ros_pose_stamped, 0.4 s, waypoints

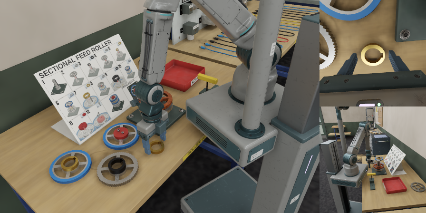R 135 373 22, -1 -1 -100, 33 -94 0, 75. Base. Camera -475 663 682, 71 -37 -59, -51 -86 -7
pose: {position: {x: 0.1353, y: 0.3729, z: 0.0225}, orientation: {x: 0.986, y: 0.169, z: -0.003, w: 0.003}}
gripper: {position: 0.0746}
base: {forward: 0.0000, left: 0.0000, turn_left: 0.000}

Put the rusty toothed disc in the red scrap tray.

pose: {position: {x: 0.1701, y: 0.3536, z: 0.1516}, orientation: {x: 0.986, y: 0.169, z: -0.002, w: 0.002}}
